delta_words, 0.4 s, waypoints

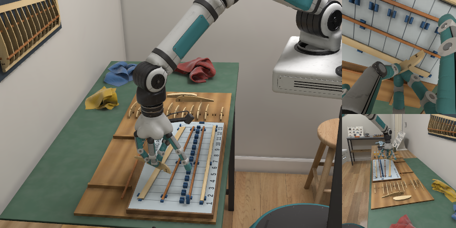R -79 749 1182, 0 100 0, -71 0 -71, 2, tips 0 -8 146, 94 -30 143, 6 7 147, -6 7 147, -100 -33 140. Base. Camera 840, -2 46 89, 100 5 0

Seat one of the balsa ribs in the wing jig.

R right 33 down 1 near 55 ccw 18 close 2t500508495i498501501m494493495r505493496l500500500 B500500500
